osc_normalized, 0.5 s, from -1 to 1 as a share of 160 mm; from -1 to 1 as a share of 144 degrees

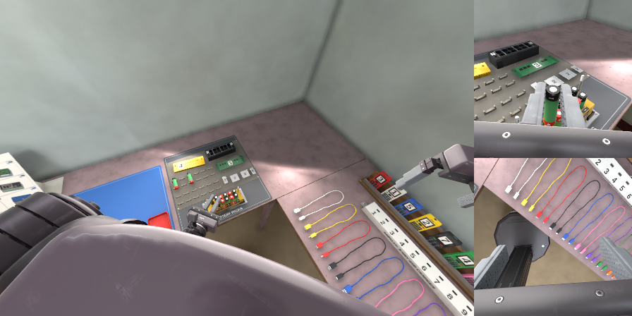R 417 -326 1256, 0 0 -100, 0 -100 0, 110. L 343 200 945, 97 -2 -26, -2 -100 0, 17. Base. Head 20 54. Camera 121 23 1608, 55 20 -81, 34 -94 0

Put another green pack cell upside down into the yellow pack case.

[0.001, 0.003, 0.000, 0.000, 0.000, 0.000, -1.00, 0.014, -0.003, -0.185, -0.001, -0.001, 0.002, 0.81, 0.000, 0.000, 0.000, 0.000, 0.000]
